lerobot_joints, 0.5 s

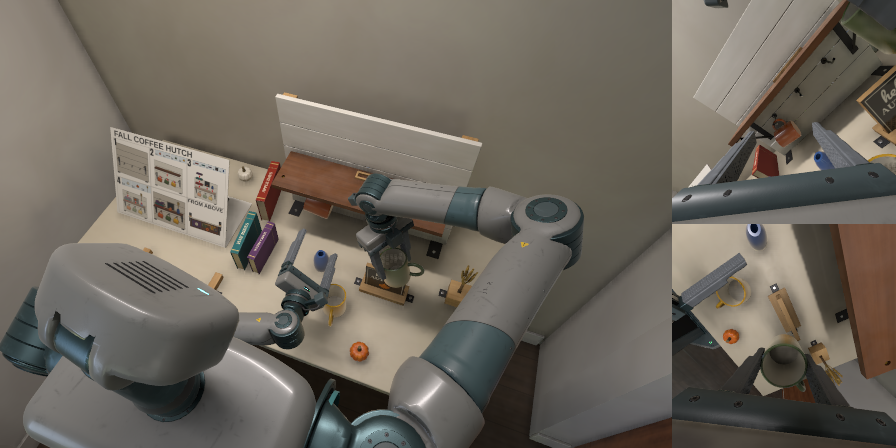R joints 91 24 -113 104 84 -82 25, 551 -148 233, -3 -25 -97, 83 -55 12, 70. L joints 16 20 -71 113 -58 -83 38, 551 63 202, 98 12 -17, -2 -76 -65, 104. Torso joints 845. Base. Camera 13 -217 1200, 52 22 -83, 36 -93 -2
{"right_j1.pos": 91.1, "right_j2.pos": 23.9, "right_j3.pos": -112.9, "right_j4.pos": 104.4, "right_j5.pos": 84.3, "right_j6.pos": -82.4, "right_j7.pos": 25.5, "right_grip.pos": 55, "left_j1.pos": 15.9, "left_j2.pos": 19.7, "left_j3.pos": -71.2, "left_j4.pos": 113.1, "left_j5.pos": -57.8, "left_j6.pos": -83.0, "left_j7.pos": 38.3, "left_grip.pos": 81, "t1.pos": 844.8, "forward.pos": 0.0, "left.pos": 0.0, "turn_left.pos": 0.0}

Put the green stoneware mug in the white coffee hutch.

{"right_j1.pos": 91.8, "right_j2.pos": 2.1, "right_j3.pos": -112.1, "right_j4.pos": 84.0, "right_j5.pos": 90.6, "right_j6.pos": -94.2, "right_j7.pos": 56.7, "right_grip.pos": 47, "left_j1.pos": 16.9, "left_j2.pos": 17.0, "left_j3.pos": -81.6, "left_j4.pos": 115.3, "left_j5.pos": -69.8, "left_j6.pos": -85.7, "left_j7.pos": 20.0, "left_grip.pos": 81, "t1.pos": 844.5, "forward.pos": -0.1, "left.pos": 0.0, "turn_left.pos": 0.0}
